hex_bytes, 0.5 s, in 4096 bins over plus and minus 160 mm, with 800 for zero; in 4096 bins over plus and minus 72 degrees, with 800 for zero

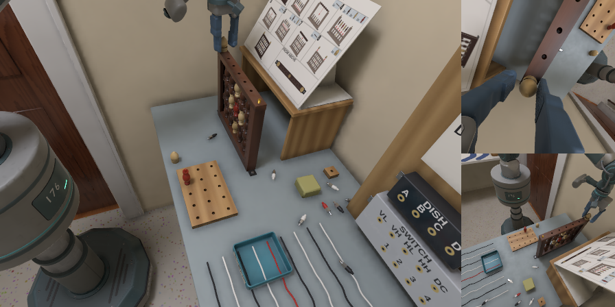R -23 397 823, 0 100 -1, -84 -1 -54, 40. Camera 690, 3 74 67, 100 -4 0

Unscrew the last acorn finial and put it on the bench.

7A47C27FA800806B6CFFF
